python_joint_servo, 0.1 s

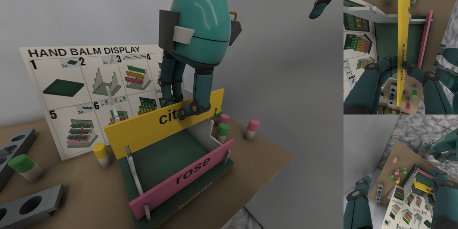R joints 100 120 -72 129 -63 95 91, 268 -400 344, 1 1 -100, -54 84 0, 126, tips 0 -75 146, 12 74 147, -12 74 147. L joints 106 10 -80 95 -97 85 -71, 336 -147 185, 20 0 -98, -98 -3 -20, 0, tips 0 10 144, 12 -7 146, -12 -7 146. Torso joints 479. Base. Head -30 33. Camera 185 -44 292, 72 -42 -55, -50 -87 0
right.servo_j([1.747, 2.089, -1.262, 2.256, -1.107, 1.658, 1.581])
right.gripper.move(0.126)
right.move_thumb(0.000, -0.075, 0.146)
right.move_index(0.012, 0.074, 0.147)
right.move_middle(-0.012, 0.074, 0.147)
left.servo_j([1.855, 0.182, -1.402, 1.666, -1.700, 1.488, -1.240])
left.gripper.move(0.000)
left.move_thumb(0.000, 0.010, 0.144)
left.move_index(0.012, -0.007, 0.146)
left.move_middle(-0.012, -0.007, 0.146)
torso.move(0.479)
base.move(0.000, 0.000, 0.000)
head.move(-0.522, 0.580)

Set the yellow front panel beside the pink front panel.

left.servo_j([1.859, 0.173, -1.424, 1.673, -1.733, 1.483, -1.228])
left.move_thumb(0.000, -0.013, 0.132)
left.move_index(0.012, 0.009, 0.138)
left.move_middle(-0.012, 0.011, 0.137)
